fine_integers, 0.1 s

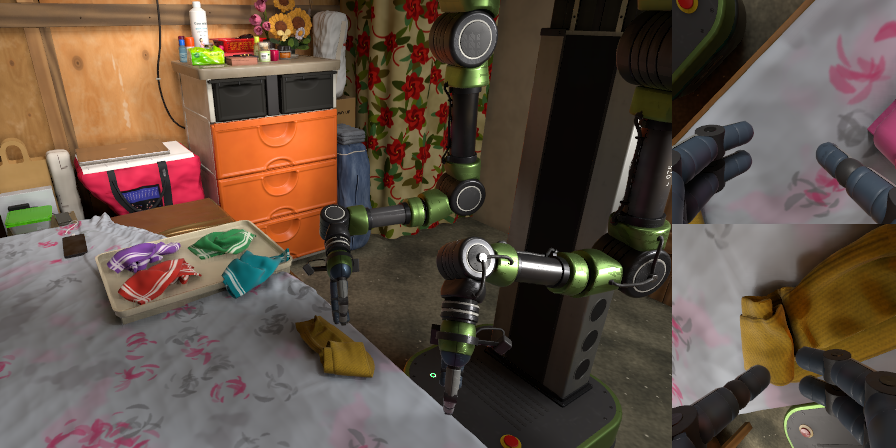R 445 -155 558, 22 45 -87, -37 -78 -50, 19, tips 0 -18 145, 12 17 147, -12 18 147. L 430 170 592, 0 0 -100, 74 67 0, 45, tips 0 32 146, 12 -30 146, -12 -30 147. Base. Camera 919 585 1192, -48 -77 -41, -85 53 0
44508,-15500,55774,-25607,5791,-1626,1860,0,-1843,14515,1152,1695,14673,-1151,1758,14657,42999,16965,59212,-12709,-28723,17,4457,0,3169,14561,1152,-2981,14627,-1151,-3016,14654,0,0,0

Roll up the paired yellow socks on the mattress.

44465,-15176,55722,-25601,5790,-1632,1869,0,-1830,14514,1151,1665,14665,-1152,1725,14647,42996,17001,59200,-12708,-28722,15,4514,0,3183,14551,1151,-2990,14621,-1151,-3108,14586,-3,-197,0
